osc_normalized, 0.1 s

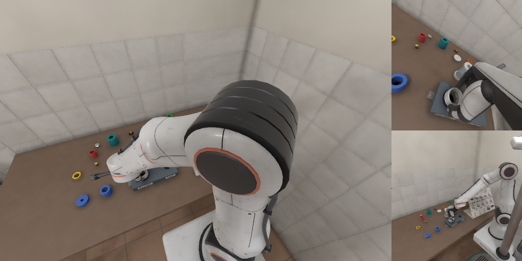R 472 211 65, 0 0 -100, 98 -20 0, 30, tips 21 31 176, 21 103 178, 9 62 97, -14 57 87, -30 57 78. Base. Camera 15 125 737, 64 -28 -71, -40 -92 0

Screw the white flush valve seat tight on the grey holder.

[0.000, 0.000, 0.000, 0.004, -0.003, -0.307, 0.77, 0.000, 0.000, 0.000, 0.000, 0.000, 0.000, 0.000, 0.000, -0.009, -0.003, 0.001, -0.009, -0.002, 0.003, -0.008, 0.000, 0.000, 0.000]
